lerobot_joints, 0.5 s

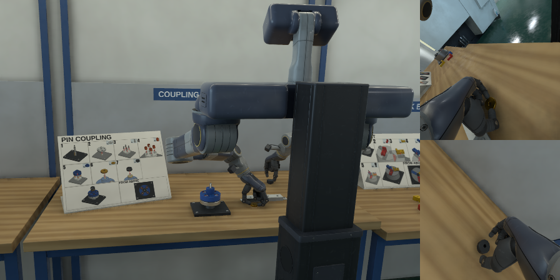R joints 32 71 -81 48 65 -45 8, 708 -248 37, 2 1 -100, 99 16 2, 30, tips 15 16 124, 15 78 126, 6 43 74, -10 40 66, -21 39 60. L joints 6 69 -91 56 109 -68 -80, 458 -68 -4, 1 2 -100, 51 86 2, 14, tips 17 -26 106, 17 -66 107, 6 -44 70, -10 -40 61, -21 -40 55. Torso joints 603. Base. Camera -819 458 548, 95 -25 -20, -25 -97 3
{"right_j1.pos": 32.4, "right_j2.pos": 70.7, "right_j3.pos": -81.4, "right_j4.pos": 47.9, "right_j5.pos": 65.2, "right_j6.pos": -45.4, "right_j7.pos": 8.1, "right_grip.pos": 31, "right_thumb_x.pos": 15.0, "right_thumb_y.pos": 15.7, "right_thumb_z.pos": 124.4, "right_index_x.pos": 14.6, "right_index_y.pos": 78.1, "right_index_z.pos": 125.7, "right_middle_x.pos": 6.4, "right_middle_y.pos": 43.3, "right_middle_z.pos": 74.3, "right_ring_x.pos": -10.2, "right_ring_y.pos": 40.1, "right_ring_z.pos": 65.8, "right_little_x.pos": -21.1, "right_little_y.pos": 38.6, "right_little_z.pos": 59.8, "left_j1.pos": 6.3, "left_j2.pos": 69.0, "left_j3.pos": -91.2, "left_j4.pos": 55.8, "left_j5.pos": 109.0, "left_j6.pos": -67.7, "left_j7.pos": -79.8, "left_grip.pos": 14, "left_thumb_x.pos": 17.2, "left_thumb_y.pos": -26.4, "left_thumb_z.pos": 106.2, "left_index_x.pos": 17.4, "left_index_y.pos": -66.5, "left_index_z.pos": 107.4, "left_middle_x.pos": 6.5, "left_middle_y.pos": -44.0, "left_middle_z.pos": 69.6, "left_ring_x.pos": -9.6, "left_ring_y.pos": -40.4, "left_ring_z.pos": 61.5, "left_little_x.pos": -20.8, "left_little_y.pos": -40.2, "left_little_z.pos": 55.4, "t1.pos": 603.4, "forward.pos": 0.0, "left.pos": 0.0, "turn_left.pos": 0.0}

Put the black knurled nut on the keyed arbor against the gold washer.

{"right_j1.pos": 32.4, "right_j2.pos": 70.7, "right_j3.pos": -81.5, "right_j4.pos": 47.9, "right_j5.pos": 65.1, "right_j6.pos": -45.3, "right_j7.pos": 8.2, "right_grip.pos": 32, "right_thumb_x.pos": 15.0, "right_thumb_y.pos": 15.8, "right_thumb_z.pos": 124.4, "right_index_x.pos": 15.0, "right_index_y.pos": 78.7, "right_index_z.pos": 125.7, "right_middle_x.pos": 6.5, "right_middle_y.pos": 43.3, "right_middle_z.pos": 73.9, "right_ring_x.pos": -10.3, "right_ring_y.pos": 40.1, "right_ring_z.pos": 65.6, "right_little_x.pos": -20.7, "right_little_y.pos": 38.6, "right_little_z.pos": 59.8, "left_j1.pos": 19.7, "left_j2.pos": 74.2, "left_j3.pos": -92.1, "left_j4.pos": 73.4, "left_j5.pos": 107.1, "left_j6.pos": -64.0, "left_j7.pos": -62.8, "left_grip.pos": 0, "left_thumb_x.pos": 17.9, "left_thumb_y.pos": -32.1, "left_thumb_z.pos": 104.1, "left_index_x.pos": 18.4, "left_index_y.pos": -59.4, "left_index_z.pos": 105.4, "left_middle_x.pos": 6.5, "left_middle_y.pos": -44.0, "left_middle_z.pos": 65.2, "left_ring_x.pos": -9.6, "left_ring_y.pos": -41.3, "left_ring_z.pos": 57.2, "left_little_x.pos": -21.0, "left_little_y.pos": -40.8, "left_little_z.pos": 51.8, "t1.pos": 604.4, "forward.pos": 0.1, "left.pos": -0.1, "turn_left.pos": 0.0}
